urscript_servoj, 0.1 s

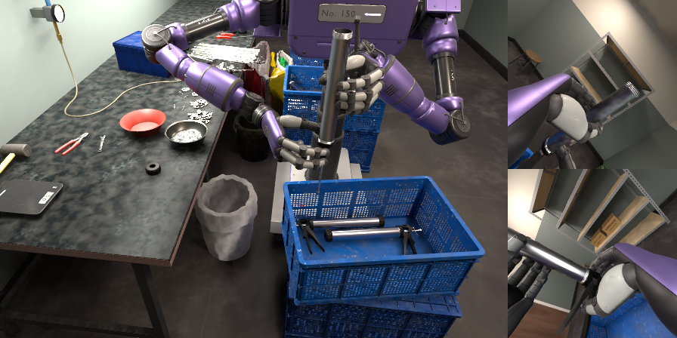R joints 80 59 -106 125 138 28 30, 697 -95 979, 16 99 -5, 97 -16 -17, 91, tips 23 29 217, 42 141 219, 9 152 218, -17 75 98, -39 73 89. L joints 52 10 -63 128 -27 -89 143, 719 -94 1198, 67 -74 -1, -74 -67 -1, 42, tips 27 -49 217, 37 -117 219, 8 -118 219, -22 -118 213, -48 -118 191. Torso joints 404. Camera 1700 -213 1635, -78 -9 -62, -12 99 0
servoj([1.3886, 1.0316, -1.8486, 2.1881, 2.4170, 0.4917, 0.5235]) # right
rq_move(117) # right
set_thumb([0.023, 0.029, 0.217]) # right
set_index([0.042, 0.141, 0.219]) # right
set_middle([0.009, 0.152, 0.218]) # right
set_ring([-0.017, 0.075, 0.098]) # right
set_little([-0.039, 0.073, 0.089]) # right
servoj([0.9147, 0.1731, -1.1043, 2.2406, -0.4691, -1.5481, 2.4987]) # left
rq_move(191) # left
set_thumb([0.027, -0.049, 0.217]) # left
set_index([0.037, -0.117, 0.219]) # left
set_middle([0.008, -0.118, 0.219]) # left
set_ring([-0.022, -0.118, 0.213]) # left
set_little([-0.048, -0.118, 0.191]) # left
set_torso([0.404])

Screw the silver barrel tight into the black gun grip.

servoj([1.3026, 1.0580, -1.7172, 2.1142, 2.2069, 0.2800, 0.6965]) # right
rq_move(139) # right
set_thumb([0.028, 0.055, 0.213]) # right
set_index([0.041, 0.129, 0.218]) # right
set_middle([0.011, 0.138, 0.217]) # right
set_ring([-0.018, 0.075, 0.097]) # right
set_little([-0.038, 0.073, 0.089]) # right
servoj([0.9214, 0.2955, -1.0596, 2.2751, -0.2989, -1.3484, 2.5254]) # left
rq_move(214) # left
set_thumb([0.028, -0.070, 0.212]) # left
set_index([0.037, -0.106, 0.216]) # left
set_middle([0.008, -0.112, 0.217]) # left
set_ring([-0.022, -0.114, 0.212]) # left
set_little([-0.048, -0.117, 0.191]) # left
